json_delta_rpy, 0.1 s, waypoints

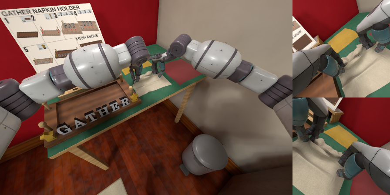R 837 -237 21, 0 1 -100, 91 42 0, 20, tips 21 37 153, 30 78 156, 5 77 155. L 779 -80 49, 0 0 -100, -99 -16 0, 0, tips 23 -54 153, 31 -72 155, 6 -65 152. Base. Camera 256 -18 459, 65 -15 -75, -23 -97 0

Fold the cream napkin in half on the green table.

{"right": {"position": {"x": -0.8, "y": -0.5, "z": -2.6}, "rotation": {"roll": 0.0, "pitch": -0.3, "yaw": 0.1}, "grip": 0.13, "thumb": {"thumb_x": -0.1, "thumb_y": 2.7, "thumb_z": 0.0}, "index": {"index_x": 0.0, "index_y": -1.3, "index_z": -1.1}, "middle": {"middle_x": 0.0, "middle_y": -3.4, "middle_z": 0.0}}, "left": {"position": {"x": 0.2, "y": -0.1, "z": -0.3}, "rotation": {"roll": 0.2, "pitch": -0.4, "yaw": 0.5}, "thumb": {"thumb_x": 2.2, "thumb_y": -27.0, "thumb_z": -12.0}, "index": {"index_x": -2.2, "index_y": 18.4, "index_z": -7.4}, "middle": {"middle_x": 0.7, "middle_y": 3.8, "middle_z": -2.0}}, "base": {"forward": -0.2, "left": 0.3, "turn_left": 0.0}}
